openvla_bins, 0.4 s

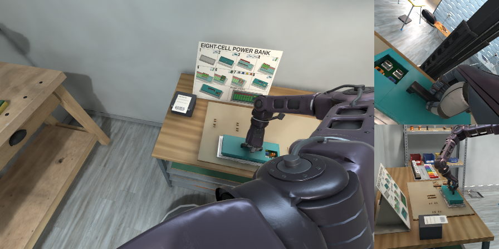R 285 96 686, 3 51 86, -23 84 -49, 9, tips 13 28 105, 20 49 106, 5 50 105, -9 36 47, -18 35 43. Base. Camera 713, 0 -55 -84

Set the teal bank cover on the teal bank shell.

128 129 131 120 124 131 0 128 128 128 128 128 128 128 128 128 128 128 128 128 128 128 128 128 128
